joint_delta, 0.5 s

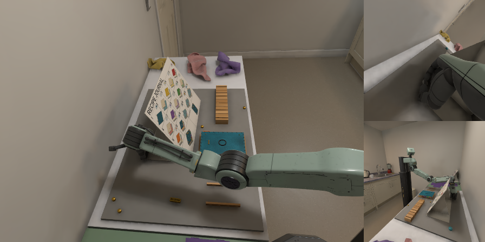R joints 14 62 43 -35 -87 62, 817 -293 12, 0 -3 -100, 18 -98 3, 5, tips 22 37 128, 24 71 130, 8 52 84, -13 49 74. Torso joints 486. Base. Camera 499 372 817, 15 -73 -67, -99 -12 -8

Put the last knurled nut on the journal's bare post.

R474588411466512459497t500502499i500498499m500500499r500501500
